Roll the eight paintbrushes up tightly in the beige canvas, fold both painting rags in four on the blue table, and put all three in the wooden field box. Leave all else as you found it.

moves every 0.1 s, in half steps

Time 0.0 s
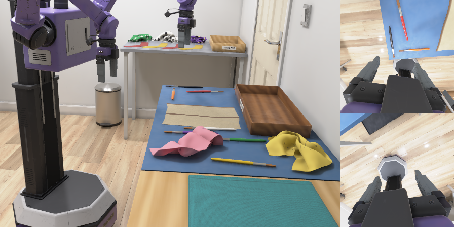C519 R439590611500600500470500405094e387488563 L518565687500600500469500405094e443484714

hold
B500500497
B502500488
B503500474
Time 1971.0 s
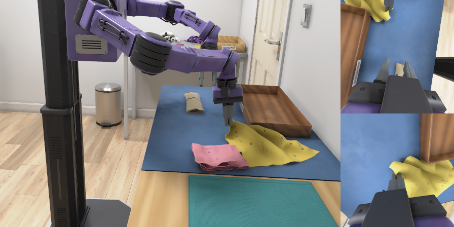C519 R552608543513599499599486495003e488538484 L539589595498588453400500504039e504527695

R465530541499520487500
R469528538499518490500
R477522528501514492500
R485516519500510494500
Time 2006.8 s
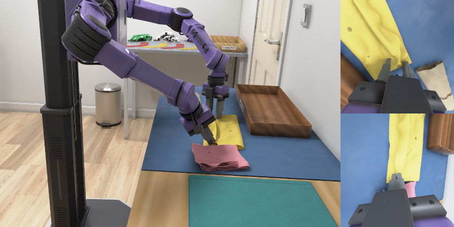C519 R537616523550581531581444516002e451527465 L546617585502600498426503567035e512532658

L500502500
hold
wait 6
L500500500500500500496
L502500499
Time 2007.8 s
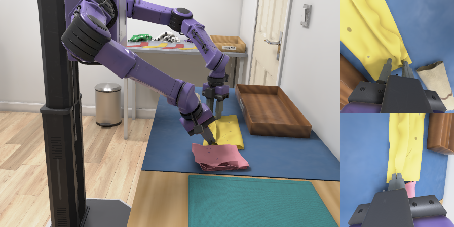C519 R537616523550581531581444516002e451527465 L546618585502600498426503568031e512533657

L503498497499500498496
hold
L503498497499500498496
L503498497499500498500
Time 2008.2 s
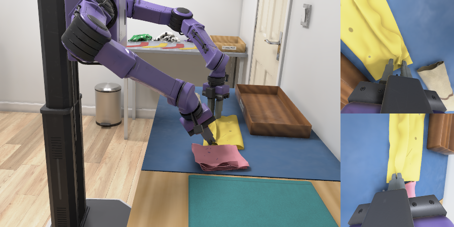C519 R537616523550581531581444516002e451527465 L547618585503600498426504568023e512532657

L503498497497500497496
L503498497496500495500
L503500497495500494496
L503500497493500492500
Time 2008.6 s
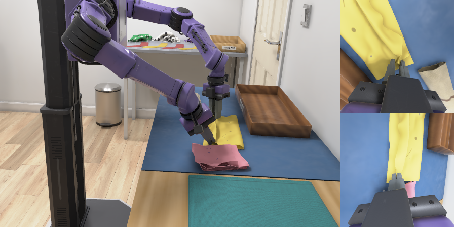C519 R537616523550581531581444516002e451527465 L547617584505600495427507567015e512532658

L500498497493500495496
hold
L500498500499500498497
hold
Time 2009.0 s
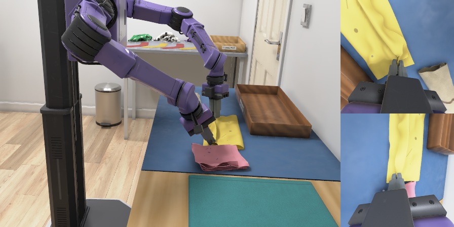C519 R537616523550581531581444516002e451527465 L547617584507600493427510567007e512532660

L500500500500500500497
L500500500
hold
hold
hold
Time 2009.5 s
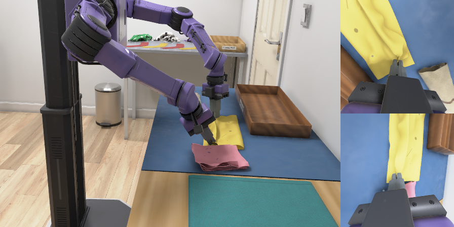C519 R537616523550581531581444516002e451527465 L547617584507600493427510567003e512532660

L498496501497500497505
L497490503492498494500
L491484505488496489500
L484480506484496488500
